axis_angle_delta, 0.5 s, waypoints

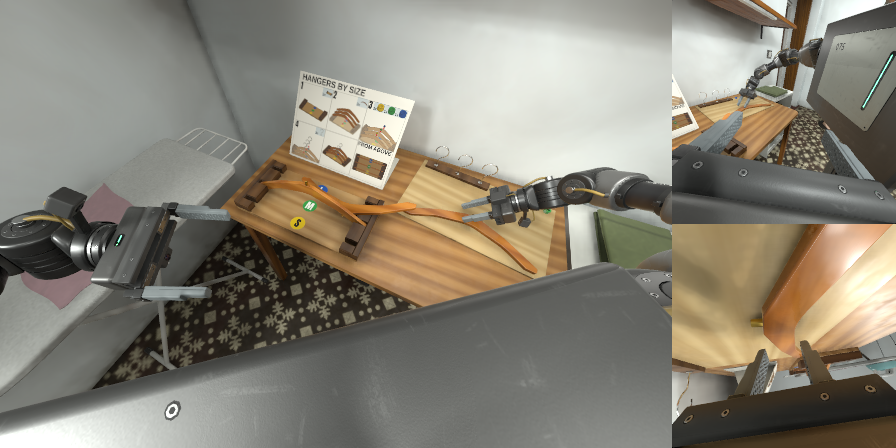R 438 -527 47, 35 65 -68, -88 47 0, 45. L 299 131 347, -20 -97 -12, -98 21 -6, 110. Base. Camera 118 -16 645, 52 -12 -84, -22 -97 0

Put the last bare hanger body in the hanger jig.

right position: 0.5 1.0 -2.1; rotation: 0.45 0.05 -0.89 0.2
left position: 0.0 0.0 0.0
base: 0.0 0.0 0.0
